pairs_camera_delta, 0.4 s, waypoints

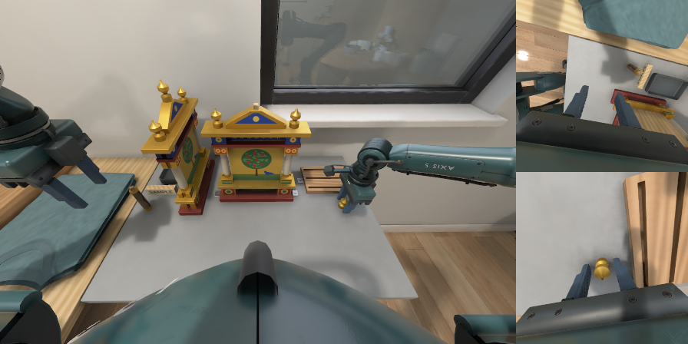R 281 102 561, 0 70 72, 0 -72 70, 41. L -328 35 332, 0 70 71, -1 -71 70, 48. Base. Head 0 46. Camera 492, 0 -70 -72

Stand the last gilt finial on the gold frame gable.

R: position x=+0 y=+0 z=+0 rotation rx=+0.2 ry=-0.4 rz=+0.9 grip=-28 | L: position x=+0 y=+0 z=+0 rotation rx=-0.3 ry=-0.2 rz=+0.1 grip=-1 | base forward=+0 left=+0 turn_left=+0.0
